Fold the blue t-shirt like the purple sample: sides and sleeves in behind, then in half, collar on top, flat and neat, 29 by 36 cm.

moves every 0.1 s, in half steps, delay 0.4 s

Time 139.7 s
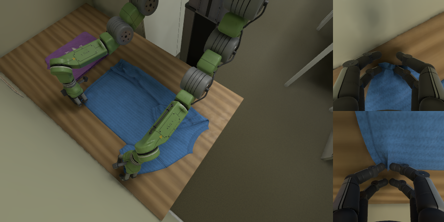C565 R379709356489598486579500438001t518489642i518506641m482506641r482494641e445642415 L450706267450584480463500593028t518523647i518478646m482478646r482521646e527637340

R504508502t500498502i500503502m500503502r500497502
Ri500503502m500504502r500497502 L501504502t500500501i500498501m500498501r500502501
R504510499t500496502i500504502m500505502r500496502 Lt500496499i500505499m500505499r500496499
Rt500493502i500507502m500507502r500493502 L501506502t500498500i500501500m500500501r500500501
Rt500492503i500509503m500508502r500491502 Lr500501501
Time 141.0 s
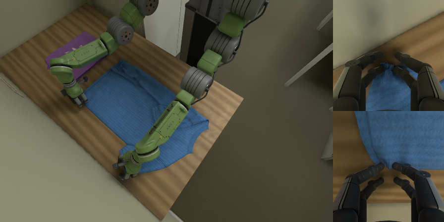C565 R379708356489598486579500438015t518484645i518515645m482518647r482482647e445642415 L450706267449584480463500593018t518517646i518483646m482483646r482517646e527636340

Rt500516493i500477488r500522488 L501506502t500495499i500508498m500508498r500492498
R506506501t500512496i500483492m500484492r500516493 Lt500506503i500493504m500494503r500506503
Rt500513494i500480490m500482490r500518491 Lt500496499i500506499m500506499r500494499
R506508501t500522488i500469480m500471481r500529481 Lt500502502i500497503m500497503r500503503
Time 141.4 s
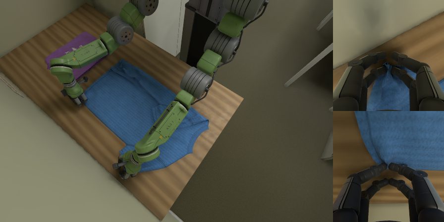C565 R379709356489598486579500438000t518491643i518507642m482505642r482494642e445642415 L450707267450584480463500593001t518509644i518492643m482491643r482511643e527636340

R504510499t500524487i500467478m500469479r500531479 Lt500498501i500501501m500500502r500500502
L502506503t500498502i500501502m500501502r500505502
Rt500524486i500466477 Lt500496500i500504500m500503501
R506510501m500469479r500531479 Lt500495500i500504500m500503501r500504501
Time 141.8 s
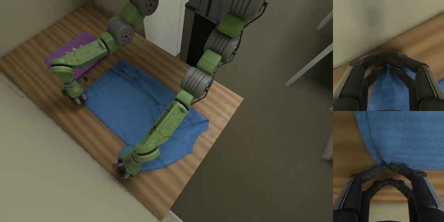C565 R379709356489598486579500438000t518491644i518507643m482505643r482495643e445642415 L450707267449584480463500593003t518511645i518491645m482491644r482511644e527636340

Lt500495500i500505500m500504500
Lt500495500i500505500m500504500
Rm500468478 L501508504t500494500i500506500m500505500
Lt500494499i500507499
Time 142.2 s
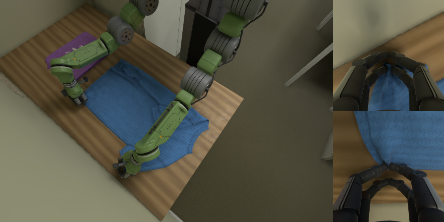C565 R380709356489598486579501438000t518492644i518507643m482505642r482495642e445642415 L450706267449584479463501593000t518508647i518493646m482493646r482513646e527636340

Lm500505500
Rr500531478 Lt500485492i500522488m500517491r500483493
Lt500474484i500536475m500531479r500468483
Lt500466476i500546463m500539467r500458472
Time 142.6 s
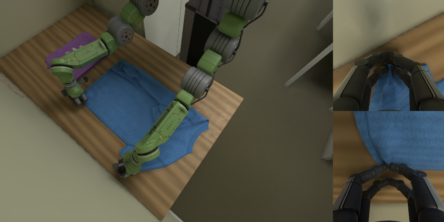C565 R380709356489598486579501439000t518492644i518507643m482505643r482495643e445642415 L450706267449584479463501593000t518505649i518493649m482496647r482515646e527636340

Lt500467477i500545464m500539468r500458473
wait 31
R506508501 L503502505
R504504502499502498500 L502496506503498500500
R504500502 L500490507
R505498504497500500500 L500484507500496500500
R505494504 L501480509498496501500
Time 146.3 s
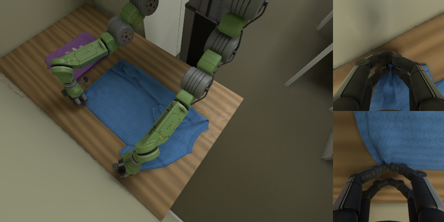C565 R380709356489598486579500438000t518492644i518507643m482505643r482495643e445642415 L450706267449584480463500593000t518503647i518494648m482498646r482514646e527637340

R503490505497500502500 L505478511498496501500
R503486505 L505476511500496503500
R503484505497502502500 L505474511500494503500
R503484505495500503500 L509472513498492501500
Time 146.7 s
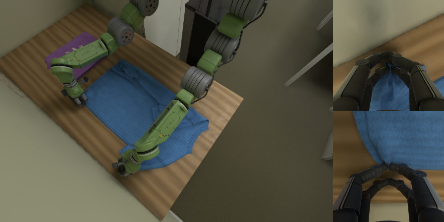C565 R380708356489598485579499438000t518492644i518507643m482505643r482495643e446643416 L450704268450584479461500592000t518503647i518494648m482498646r482514646e528637342

R505484507495500503500 L512470514498492501500
R505484507493500505500 L514468517500490503500
R506484508493500505500 L517464517498488504500
R507484510493500507500 L521462522498488504500
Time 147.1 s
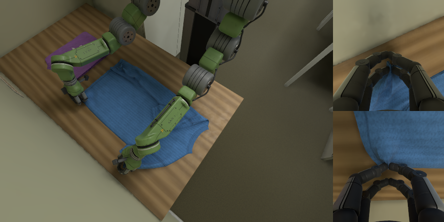C565 R380706356487598483578499438000t518492644i518507643m482505643r482495643e447644417 L451700270449583477457500590000t518503647i518494648m482498646r482514646e530638345

R509482509493500507500 L522462524498488504500
R509482509490500507500 L524466527498486504500
R510484510490500507500 L524468527496486505500
R509486513490500507500 L526470530496486505500
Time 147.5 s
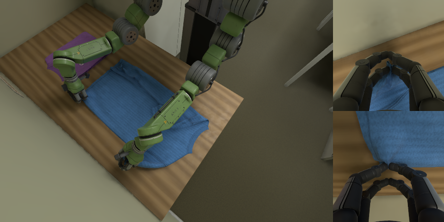C565 R381703358484597479578499438000t518492644i518507643m482505643r482495643e450646420 L454692273450582471451500587000t518503647i518494648m482498646r482514646e533640351

R512484514490500507500 L529470531496486505500
R512486514491500509500 L530472532496486505500
R510486515490500510500 L530476535496486505500
R510490515490500507500 L527482535496486505500
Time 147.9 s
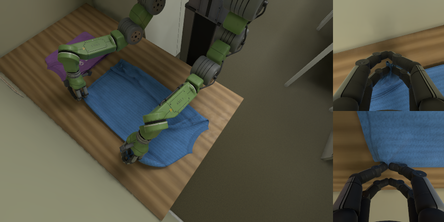C565 R383699360479594472578499438000t518492644i518507643m482505643r482495643e456651426 L459685280450579464441500581000t518503647i518494648m482498646r482514645e540642361

R511492512490500507500 L528486532498486504500
R511494512491500509500 L525490529498486504500
R511496512493500507500 L525492529495488503500
R509494513492500506500 L524494527495490503500
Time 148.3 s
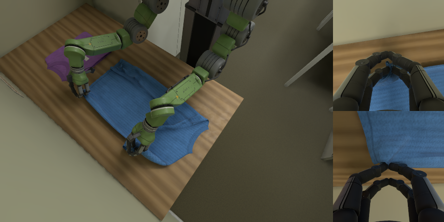C565 R384697362474590466578499438000t518492644i518507643m482505643r482495643e460654430 L464680286451576458434500575000t518503647i518494648m482498646r482514645e545644368

R510494510492500506500 L523492525497490502500
R510496510492500506500 L519494523497490502500
R509498509493500505500 L518498522497490502500
R507498510495500503500 L517498520498492501500
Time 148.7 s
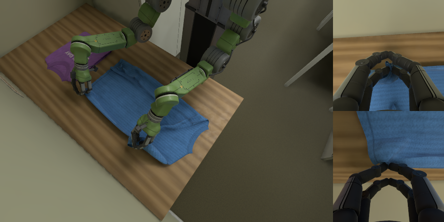C565 R386695365469586460578499438000t518492644i518507643m482505643r482495643e466657435 L470678292454573450427500568000t518503647i518494648m482498646r482513645e553645378

R506498508496500505500 L514498517498494501500
L510498510
R504500502
hold
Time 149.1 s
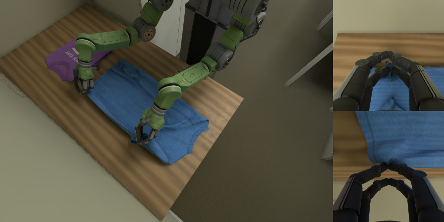C565 R388695366466583456578499438000t518492644i518507643m482505643r482495643e470659439 L474677297456572446422500563000t518503647i518494648m482498646r482513645e557646382

hold
hold
hold
hold
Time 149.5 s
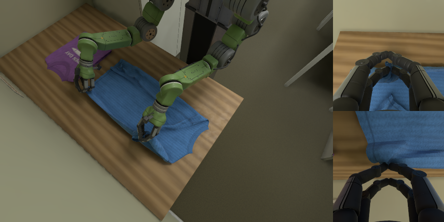C565 R388695367465582455578500438000t518492644i518507643m482505643r482495643e471659440 L475677298456571445422500562000t518503647i518494648m482498646r482513645e559646383

R500498500
hold
hold
hold
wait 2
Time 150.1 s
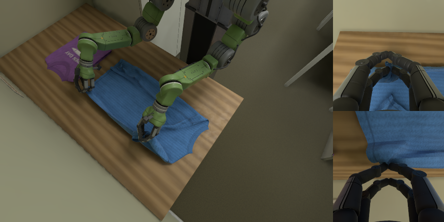C565 R388695367465582455578500438000t518492644i518507643m482505643r482495643e471659439 L475677298456571445422500562000t518503647i518494648m482498646r482513645e559646383

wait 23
R502498503498506501500 L506500505498498501500
R505496507497512502500 L510502510497496502500
R506496508495516503500 L513502515496496505500
R507496510496518505500 L515502518496496505500
R507496510496520505500 L517504520495496503500
R507496510496520505500 L515502518495496503500
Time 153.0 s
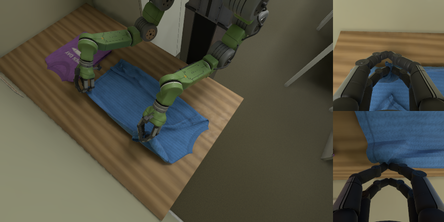C565 R388695367463582456576500435000t518492644i518507643m482505643r482495643e472660440 L476677299457570444421500561000t518503647i518494648m482498646r482513645e560646385

R506498508496518505500 L513502515497496502500
R505498507496514505500 L511500512497498502500
L507500507
hold
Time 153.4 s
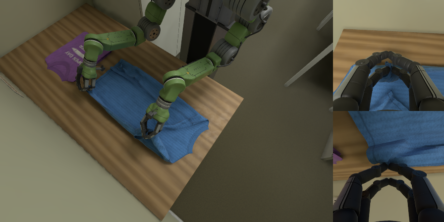C565 R389694369455579459567500426000t518492644i518507643m482505643r482495643e475660442 L478678302456568441419500559000t518503647i518494648m482498646r482513645e564647388

hold
hold
hold
hold
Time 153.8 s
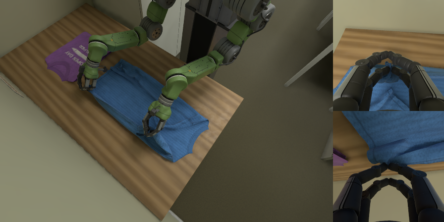C565 R390694370450577461561500421000t518492644i518507643m482505643r482495643e478661443 L480678304456566439419500558000t518503647i518494648m482498646r482513645e567647390

hold
R499498498 L499498498 B499500500
R497498495 L497500495 B497500500
R493498493 L493500493 B494500500
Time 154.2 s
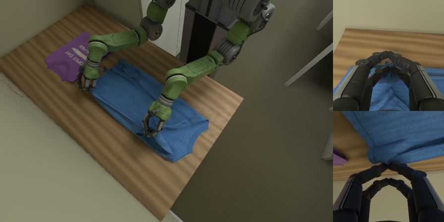C565 R389694370450577461561500421000t518492644i518507643m482505643r482495643e478661443 L480678304456566439419500558000t518503647i518494648m482498646r482513645e567647390

R493498493 L493498493 B492500500
R491498491 L491496491 B491500500
R488498486 L488498486 B490500500
R485498482 L486500483 B488500500
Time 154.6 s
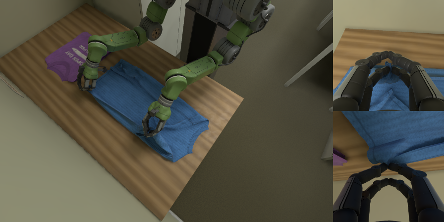C565 R389694369450578461561500421000t518492644i518507643m482505643r482495643e478661443 L480678303456566439419500558000t518503647i518494648m482498646r482513645e566647390

R483498480 L483500480 B487500500
R483498480 L482498481 B486500500
R482498481 L482496481 B485500500
R481498479 L482496478 B484500500
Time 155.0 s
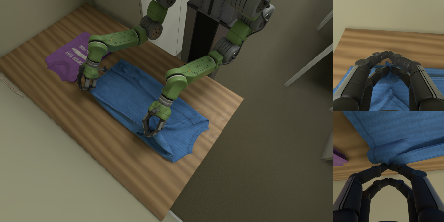C565 R389694370450578461561500421000t518492644i518507643m482505643r482495643e478660444 L480678304456566439419500558000t518503647i518494648m482498646r482513645e566647391

R481498479 L481496477 B483500500
R481498477 L479498478 B483500500
R479498478 L479500478 B483500500
R479498478 L481500477 B484500500
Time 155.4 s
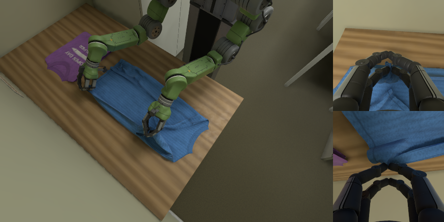C565 R389694370450578461561500421000t518492644i518507643m482505643r482495643e477659444 L480678304456566439419500558000t518503647i518494648m482498646r482513645e566647391

R479498478 L481500477 B484500500
R481496477 L481498479 B484500500
R483498480 L482498481 B485500500
R486498483 L486496483 B486500500
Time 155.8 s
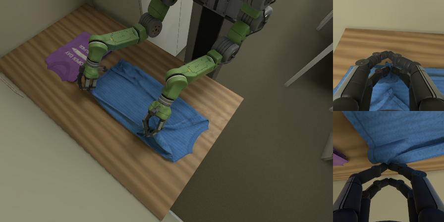C565 R390694370450578461561500421000t518492644i518507643m482505643r482495643e478657445 L480678304456566439419500558000t518503647i518494648m482498646r482513645e565647392

R486498483 L486498483 B488500500
R486496483 L487500485 B489500500
R488498486 L488498486 B490500500
R490500490 L490498490 B492500500
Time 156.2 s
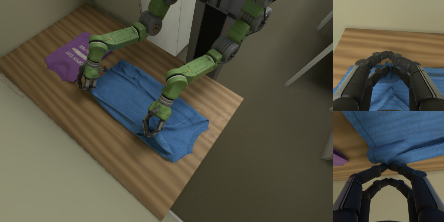C565 R390694370450578461561500421000t518492644i518507643m482505643r482495643e478655446 L480678304456566439419500558000t518503647i518494648m482498646r482513645e565646393

R494498495 L494496495 B494500500
R497498495 L498500497 B496500500
L498500497 B497500500
R500498500
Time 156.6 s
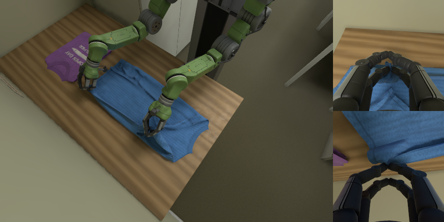C565 R390694370450577461561500421000t518492644i518507643m482505643r482495643e478653447 L480678304456566439419500558000t518503647i518494648m482498646r482513645e565646394

hold
hold
hold
hold
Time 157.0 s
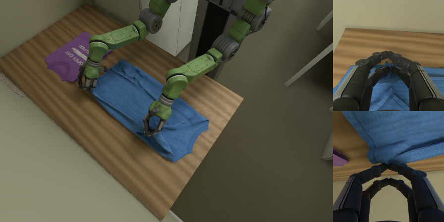C565 R390694370450578461561500421000t518492644i518507643m482505643r482495643e478653447 L480678304456566439419500558000t518503647i518494648m482498646r482513645e565646394

R503498505498502501500 L506498505498498501500
R505500507498502504500 L511500512495498503500
R507500507498502504500 L514502517493496505500
R509500509498502504500 L517506520493496505500
R507500510496504505500 L517506520493496505500
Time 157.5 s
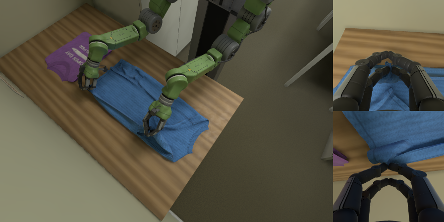C565 R390694370450577461561500421000t518492644i518507643m482505643r482495643e478653447 L480678304456566439418500558000t518503647i518494648m482498646r482513645e565646394

R508502511495504506500 L518508522492494506500
R510502510495504506500 L519508523491494504500
R510502510495504506500 L520510525491494504500
R508502511497504507500 L520512525490496507500
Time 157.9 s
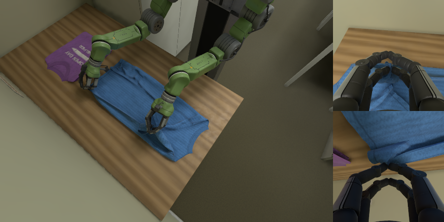C565 R391694372447575461560500420000t518492644i518507643m482505643r482495643e480654449 L483679307456562435417500556000t518503647i518494648m482498646r482513645e569647398

R508504511497504507500 L520516525490496507500
R508504511495504506500 L521518522492496506500
R508504511495502506500 L521520522492494506500
R508506511496502505500 L518520522492496506500
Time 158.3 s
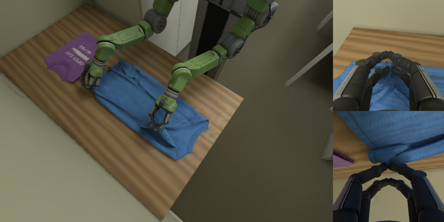C565 R392695374442571460557500418000t518492644i518507643m482505643r482495643e485657452 L487681313456555429415500552000t518503647i518494648m482498646r482513645e576651404

R510504510496502505500 L517522520492496503500
R509506509498502504500 L515522518492496503500
R506504508498502504500 L514520517
R506502508498502504500 L512520514495498503500
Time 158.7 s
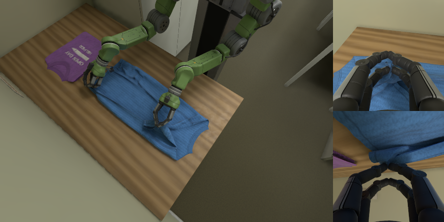C565 R394696376439567459555500417000t518492644i518507643m482505643r482495643e488659455 L491685317457549424413500550000t518503647i518494648m482498646r482513645e582653409

R506504505498502504500 L511516512
R504502502 L506508508
L502502503498500501500
R501498502
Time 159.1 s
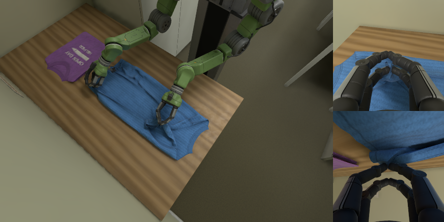C565 R395697378436565459554500416000t518492644i518507643m482505643r482495643e490661458 L494689320457545422412500548000t518503647i518494648m482498646r482513645e585655411

hold
hold
hold
hold
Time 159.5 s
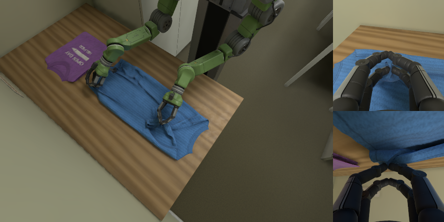C565 R395697378435564459554500416000t518492644i518507643m482505643r482495643e491661458 L494691321457544421412500548000t518503647i518494648m482498646r482513645e586655412

R501498502
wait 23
R501500502 L506504505
R502502503500500503500 L510510510497500502500
R502504503 L510514515494500502500
R503506505498500504500 L512514516494500502500
R502506506 L513514515495500503500
R502508506497500502500 L514516517495500503500
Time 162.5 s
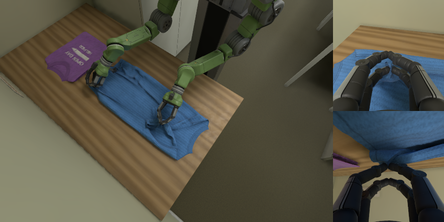C565 R395697378435564459554500416000t518492644i518507643m482505643r482495643e491661458 L495691322457544421412500548000t518503647i518494648m482498646r482513645e587655412

R502506503 L514516517495500503500
R503508505 L514514517495500503500
R502506506 L513514515495500503500
R502506506 L510514515494500502500
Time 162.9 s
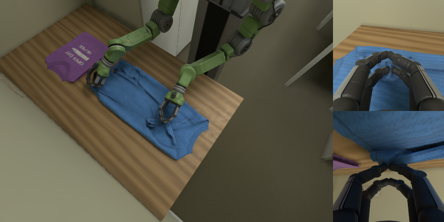C565 R395699379434562458554500416000t518492644i518507643m482505643r482495643e492662459 L497694325456540419412500548000t518503647i518494648m482498646r482513645e591657414

R501504504e500498500 L508510511494500502500e512522504
R501502504 L510508510
R502502503 L509506509498498501500
R502500503 L506504508498498501500
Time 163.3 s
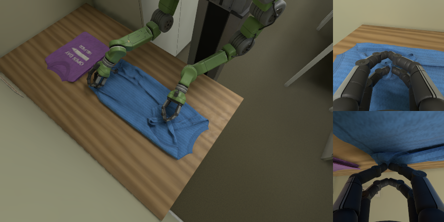C565 R396701380434561457554500416000t518492644i518507643m482505643r482495643e493662460 L500698328455536418412500548000t518503647i518494648m482498646r482513645e594658416

L503502505498500501500
hold
hold
hold
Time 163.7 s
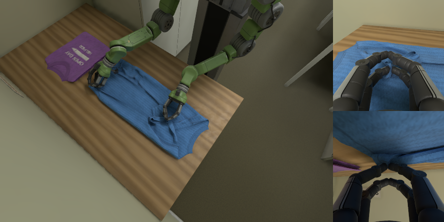C565 R396702380434562457554500416000t518492644i518507643m482505643r482495643e493662461 L501699330456533417412500547000t518503647i518494648m482498646r482513645e596662416

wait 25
R502500503 L502500503500502500500
R505500507 L506500505
R509498509 L507498507502504499500
R509498509 L507498507502506499500
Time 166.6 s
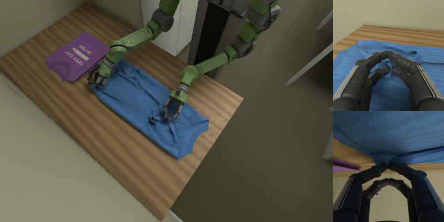C565 R396702380434562457554500416000t518492644i518507643m482505643r482495643e493662461 L502700330455533417412500547000t518503647i518494648m482498646r482513645e597663417

R510498510 L507498507500508500500
R510498510 L509498509500506500500
R511498512 L509500509500506500500
R511500512 L507500510500508500500
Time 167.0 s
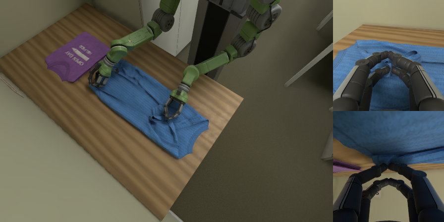C565 R397702382434562457554500416000t518492644i518507643m482505643r482495643e495662462 L502700331453534418413500550000t518503647i518494648m482498646r482513645e599662418

R510500510 L507500507500506500500
R509498509 L507498507502506499500
R509500509 L506498505
R507500507 L505498507500504500500
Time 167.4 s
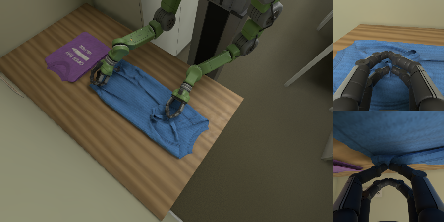C565 R399702384434562457554500416000t518492644i518507643m482505643r482495643e496663463 L504700333450534420416500554000t518503647i518494648m482498646r482513645e600662419

R503498505 L503500505
hold
hold
hold
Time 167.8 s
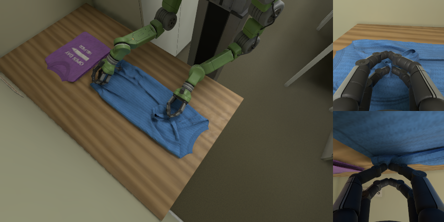C565 R401702386434562457554500416000t518492644i518507643m482505643r482495643e498663465 L505700334447535423418500557000t518503647i518494648m482498646r482513645e602660422

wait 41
Rt500523486i500467478m500469479r500530479 Lt500470479i500543466m500538470r500460475
R500498503t500511494i500481489m500483490r500516490 Lt500485489i500527481m500521484r500475486
Rt500489501i500508500m500511501r500489501 Lt500515499i500492497m500488499r500504499
R501498504t500474503i500527503m500529504r500471504 Lt500534500i500469499m500466501r500524501
R501498504t500472503i500531504m500530504r500471504 L502500503i500466501m500462501r500530502
R501498504t500481502i500524503 Lt500522500
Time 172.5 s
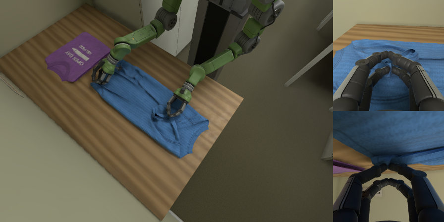C565 R400702386434562457554500416000t518492644i518507643m482505643r482495643e498663465 L505700334446535423418501557000t518504647i518495648m482497646r482513645e603660422

R501498504t500494500i500510500 L502498503m500487499r500510500
Ri500502500r500496500 L502498503m500498500
R503498505 L505498504r500499500
R505498507 L506498505
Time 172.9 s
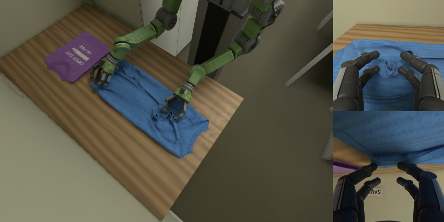C565 R400702386434562457554500416048t518467647i518531647m482530647r482471646e498663466 L505700335446535423418500557049t518534647i518469647m482467647r482534647e603660422

R506494508502500499500 L509494509503502498500
R510492510 L510490515505502497500
R511488512503500498500 L512486514505502497500
R512486514502500496500 L511484512507502495500
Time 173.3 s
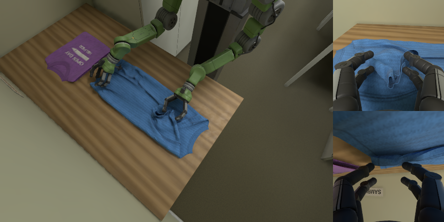C565 R400702387434561457554500416055t518464646i518536647m482535647r482465646e499663466 L506700335446535423418501557061t518539647i518462647m482461647r482539647e604660422

R511484512504500495500 L506482505508502494500
R510484510503500493500 L503480500510502493500
R512478506506498491500 L498476494511502492500
R515474504508498487500 L497472490513502491500
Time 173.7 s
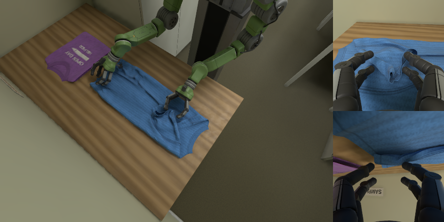C565 R402700389435564458554500416055t518464646i518536647m482535647r482465646e500663467 L508698338446539425419501559061t518539647i518462647m482461647r482539647e606658424

R516468501510498486500 L495468486515502490500
R519468499512498482500 L495466482516502488500
R521468495513498481500 L491464480515502487500
R521468495515496480500 L491464480517502486500
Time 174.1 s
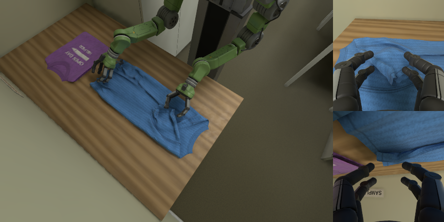C565 R405696391440569460555500416055t518464646i518536647m482535647r482465646e500662467 L507693337448548430420500560061t518539647i518462647m482461647r482539647e604656424

R521468495514496478500 L491464480518502487500
R522468497514496478500 L492466481518502487500
R525472497513496481500 L490470483517500486500
R523476498513496481500 L488474484515500487500
